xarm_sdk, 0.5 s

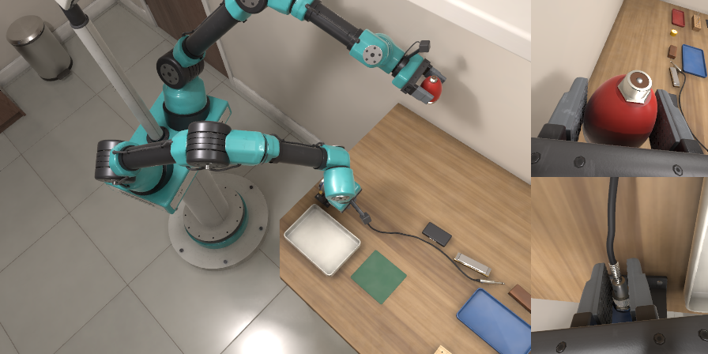R 729 -9 62, 4 23 -97, -34 -91 -23, 18. L 871 279 328, 92 -18 -35, -20 -98 -1, 60. Camera 952 -580 1396, -33 36 -87, 89 42 -16
right.set_servo_cartesian([728.7, -8.9, 62.4, -166.7, 2.4, -19.8])
right.set_gripper_position(166)
left.set_servo_cartesian([870.7, 278.9, 327.7, -178.9, -69.3, -12.4])
left.set_gripper_position(546)

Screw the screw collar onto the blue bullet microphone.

right.set_servo_cartesian([729.1, -8.8, 61.6, -211.0, 1.6, -22.0])
right.set_gripper_position(105)
left.set_servo_cartesian([870.6, 279.0, 328.1, -178.9, -69.3, -12.4])
left.set_gripper_position(455)
